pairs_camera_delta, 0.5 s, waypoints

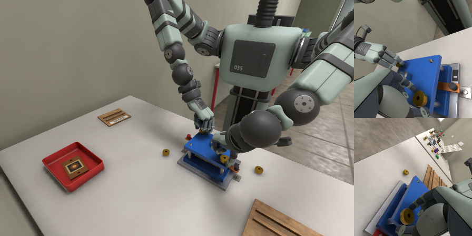R 91 41 604, -2 84 54, 71 40 -58, 20, tips 13 16 104, 12 62 105, 6 37 62, -8 34 55. L 136 115 493, -1 84 54, 29 52 -80, 20, tips 12 -16 104, 13 -62 105, 5 -36 62, -8 -34 55. Base. Camera 1239, 2 -84 -54

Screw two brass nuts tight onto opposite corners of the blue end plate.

R: position x=+1 y=+0 z=-1 rotation rx=+0.6 ry=-25.2 rz=-16.3 grip=-1 index index_x=+0 index_y=-1 index_z=+0 middle middle_x=+0 middle_y=+0 middle_z=-1 ring ring_x=+0 ring_y=+0 ring_z=+0 | L: position x=+2 y=+0 z=-1 rotation rx=+0.7 ry=-24.2 rz=-15.3 grip=-1 thumb thumb_x=+0 thumb_y=+0 thumb_z=+0 index index_x=+0 index_y=+0 index_z=+0 middle middle_x=+0 middle_y=+0 middle_z=-1 ring ring_x=+0 ring_y=+0 ring_z=+0 | base forward=+0 left=+0 turn_left=+0.0
